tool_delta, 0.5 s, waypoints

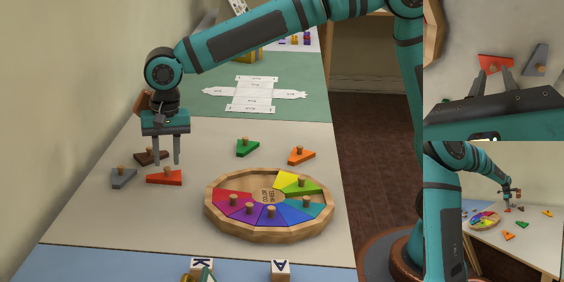R -108 575 1187, 0 100 0, -99 0 -17, 34. Camera 632, 0 41 91, 100 0 0

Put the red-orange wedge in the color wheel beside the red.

R500500527
